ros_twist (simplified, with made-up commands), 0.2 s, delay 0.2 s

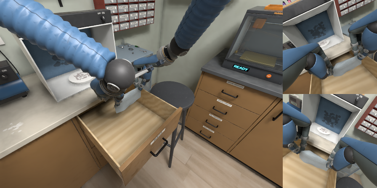R 684 -4 902, -2 17 -98, 70 70 11, 0, tips 28 65 199, 31 90 202, 11 72 101, -19 69 90. L 564 117 903, 20 -4 -98, -71 -69 -12, 0, tips 24 -60 198, 32 -81 200, 11 -72 101, -19 -69 90. Camera 104 -1 1324, 77 -2 -64, -2 -100 0

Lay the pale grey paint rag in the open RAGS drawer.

right_twist: {linear: {x: -0.006, y: 0.139, z: -0.155}, angular: {x: 0.12, y: -0.08, z: 0.02}}
right_gripper: {position: 0.000}
right_thumb: {thumb_x: 0.000, thumb_y: 0.000, thumb_z: 0.000}
right_index: {index_x: 0.000, index_y: 0.000, index_z: 0.000}
right_middle: {middle_x: 0.000, middle_y: 0.000, middle_z: 0.000}
right_ring: {ring_x: 0.000, ring_y: 0.000, ring_z: 0.000}
left_twist: {linear: {x: -0.008, y: 0.139, z: -0.157}, angular: {x: 0.07, y: -0.07, z: 0.02}}
left_gripper: {position: 0.000}
left_thumb: {thumb_x: 0.000, thumb_y: 0.000, thumb_z: 0.000}
left_index: {index_x: 0.000, index_y: 0.000, index_z: 0.000}
left_middle: {middle_x: 0.000, middle_y: 0.000, middle_z: 0.000}
left_ring: {ring_x: 0.000, ring_y: 0.000, ring_z: 0.000}
